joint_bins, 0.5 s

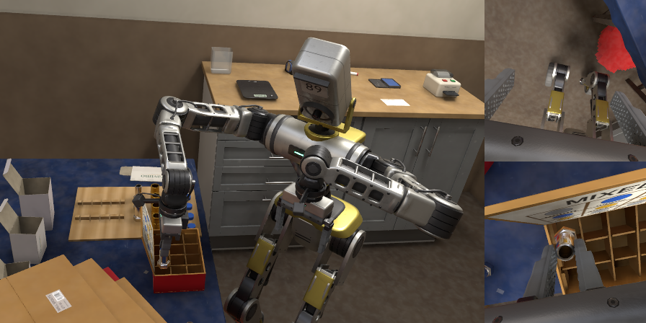R joints 106 29 -110 84 -82 81 -85, 522 -157 134, 9 -8 -99, -68 -74 0, 22. L joints 111 42 -85 110 -68 102 -109, 376 147 263, 0 0 -100, 0 -100 0, 110. Torso joints 364. Base. Camera 1248 521 995, -72 -47 -50, -59 80 11

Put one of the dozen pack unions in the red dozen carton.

117 128 124 129 119 117 134 0 128 128 128 128 128 128 128 255 128 128 128 128
